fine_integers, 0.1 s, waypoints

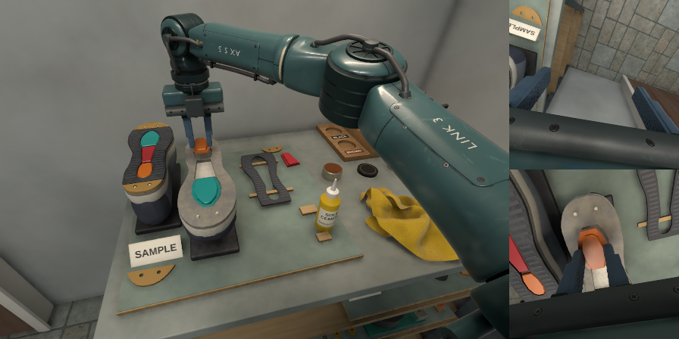R 597 -73 178, 0 1 -100, -13 -99 -1, 27. L 451 283 292, 0 0 -100, 0 100 0, 110. Base. Head -19 38. Camera 111 -29 468, 74 -26 -62, -33 -94 0
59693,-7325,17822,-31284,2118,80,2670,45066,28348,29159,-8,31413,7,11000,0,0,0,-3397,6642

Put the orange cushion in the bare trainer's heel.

59520,-7496,17193,-31283,2004,54,2184,45060,28351,29162,-9,31413,6,11000,10,-7,-6,-3299,6651
